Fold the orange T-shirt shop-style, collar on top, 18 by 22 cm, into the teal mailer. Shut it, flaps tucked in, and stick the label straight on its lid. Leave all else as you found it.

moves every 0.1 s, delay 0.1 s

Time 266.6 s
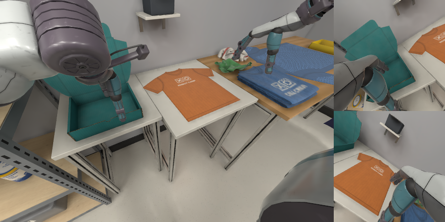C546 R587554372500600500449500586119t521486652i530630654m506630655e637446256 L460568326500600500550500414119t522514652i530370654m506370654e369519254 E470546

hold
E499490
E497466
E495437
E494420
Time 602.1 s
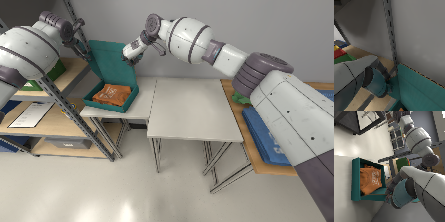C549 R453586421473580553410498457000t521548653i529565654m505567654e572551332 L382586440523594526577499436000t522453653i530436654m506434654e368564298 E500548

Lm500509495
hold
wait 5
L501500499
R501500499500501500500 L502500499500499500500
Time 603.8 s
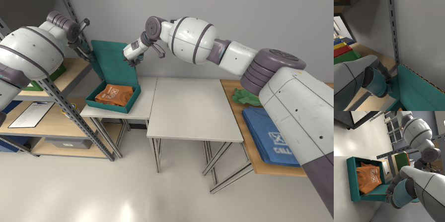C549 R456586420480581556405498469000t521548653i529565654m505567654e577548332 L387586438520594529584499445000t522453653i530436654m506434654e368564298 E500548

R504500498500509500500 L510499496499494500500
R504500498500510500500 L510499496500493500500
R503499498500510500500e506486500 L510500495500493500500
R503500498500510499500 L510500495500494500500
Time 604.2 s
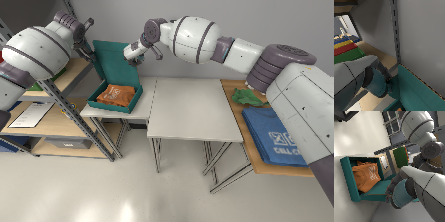C549 R458586420488581558402498482000t521548653i529565654m505567654e581545331 L390586436517594531588499453000t522453653i530436654m506434654e370565300 E500548

R502500499500510499500 L509499496499495501500
R501499499500510500500 L508500496499495501500
R501500500500510500500 L507500497500495500500
R500500500500511500500 L506500497500496500500
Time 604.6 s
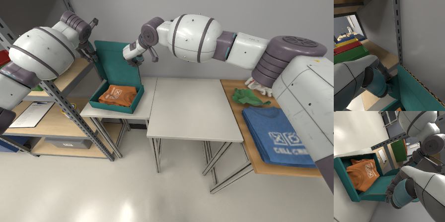C548 R459586419497581559400499497000t521548653i529565654m505567654e582540331 L393586435514594532592500460000t522453653i530436654m506434654e372565301 E500548

R498500501500512499500 L505500497499497500500
R497500500500512499500 L504500497499497500500
R496500501500513499500 L503500498500497500500
R495500502500514499500e487493502 L503500497500497500500
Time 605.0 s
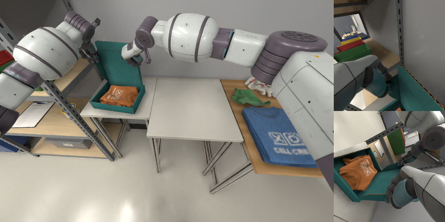C548 R459586420508581558401500514000t521548653i529564654m505567654e580537332 L395586433512594532594500465000t522453653i530436654m506434654e373566302 E500548

R494500503501515499500e483493503 L503500497500497500500
R494500503501516499500e482495503 L502500497
R494500503500516499500e480497503 L502500498499498500500
R494500503500516499500e480497502 Lt504474489i498517492m501508496
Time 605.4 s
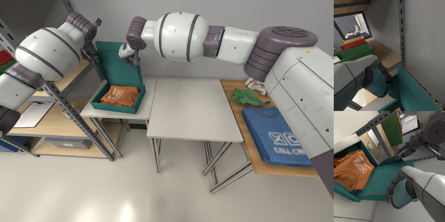C548 R457586421521581555406500535000t521548653i529564654m505567654e574535333 L396586432511594533595500468000t522452653i530435654m506434654e373566302 E500548

R493500503500516499500e477497502 L501499500500499500500
R493501503500516499500e475498502 L500500499500499500500
R492501504500517499500e471498502 L500500499
R493501505500517499500e471498501
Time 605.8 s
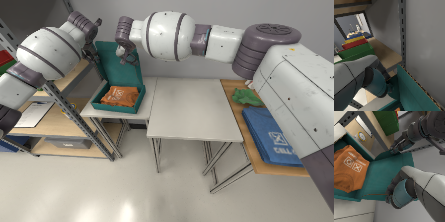C548 R456586422533581549416501555000t521547653i529564654m505567654e565534334 L396586432510594533595500470000t521452653i527435654m506434654e374566303 E500548

R494501505500516499500e470498501 L500500500500499500500
R495501504500514499500
R496501503500511499500
R498501502500508499500
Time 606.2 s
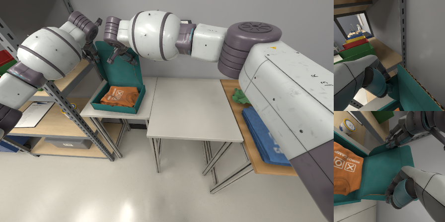C548 R454586423543580541430502571000t520547653i529563654m506567654e554533334 L396586432510594533596500471000t521452653i527435654m506434654e374566303 E500548

R499501502
R500501501499503500500
hold
hold
R500501500499501500500t507528489i500485493m501491495 L501500499500499500500
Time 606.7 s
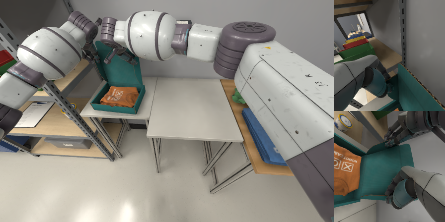C548 R453586424545580540432502574000t519547653i529563653m506567654e550533334 L396586432510594533596500471000t521452653i527435654m506435654e374566303 E500548

R501501499499500500500 L502500499500497500500
R502501498499497500500 L503500500500495500500
R503501497499494500500 L504500501500494500500
R505501497499492501500 L506500501500492500500e509497508
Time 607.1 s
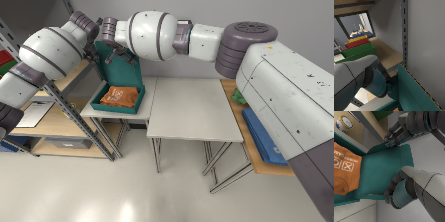C548 R454586423544580541430501572000t520546653i531562653m506567654e552533334 L396586432509594534597500475000t521452653i527435654m506435654e375566304 E500548

R505501496499490501500 L506500501500490500500e511496509
R506501496499489500500 L506500501500489500500
R506501496499488500500 L507500501500489500500
R506501496500488501500 L507500501500488501500
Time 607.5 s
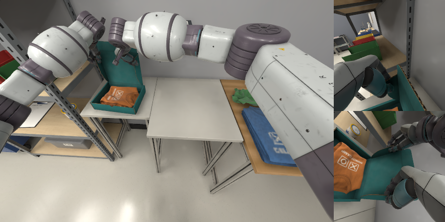C548 R455586422538580546421501561000t521546653i531562653m506567654e560534334 L398586433504594535599500488000t521452653i527435654m506434654e380566308 E500548

R505501496500489501500 L507500502500488501500
R505501496500490500500t506528489e518499498 L507500502500488501500
R505500497499492500500 L506500502500489500500t504474489i502518492
R504500497499493500500 L506500501499490500500
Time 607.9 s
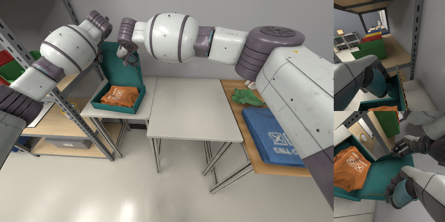C548 R457586420529580552412501548000t521546653i531562653m506566654e568534334 L400586433498594535600501505000t521452653i527435654m506434654e386566312 E500548

R503500498500494501500 L506499502499489500500
R503500498500494501500 L507499502500488501500
R504500498500494500500 L508500502500488501500
R503500497500494500500t507529488i497484493m500492496 L507500502500488501500e518491511
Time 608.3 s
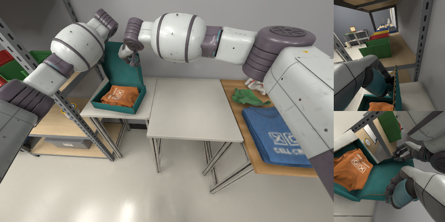C548 R459586419524580555408500539000t521546653i531563654m506566654e573535333 L402586434492594534598501520000t521452653i529435654m506434654e394564317 E500548

R503500497500495500500 L506500502500488500500e515483512
R503500498499495500500 L506499503500489500500e511474511
R503500499499495500500i502484493 L505499502500490500500e509471511
R502499498500496501500 L504499502500491501500e509473509
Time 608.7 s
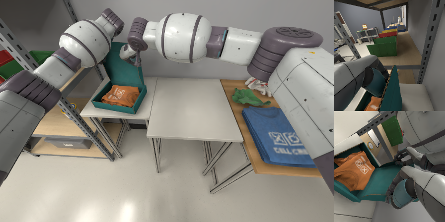C548 R460586418519581556405501532000t520547653i526563654m506566653e577535332 L405586434486594532593502536000t521452653i529435654m506433654e400558322 E500548

R502500498500497501500 L503500502500492500500e510479508
R501500499500498500500 L503499501500494500500
Ri497483492 L502499500500496500500e506491504
L501499500
